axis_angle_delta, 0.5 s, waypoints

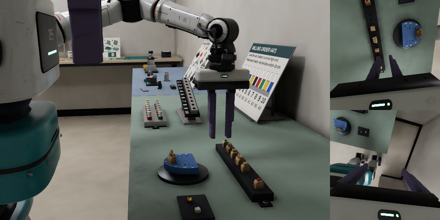R 231 -286 323, 0 0 -100, 0 -100 0, 128. L 528 136 77, 0 0 -100, -100 8 0, 30. Base. Camera 246 -646 336, 17 96 -23, 98 -18 -2

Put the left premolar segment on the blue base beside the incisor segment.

right rotation: 0.28 0.96 -0.03 0.1
left position: 3.2 1.3 -1.6; rotation: 0.38 -0.92 0.05 0.4
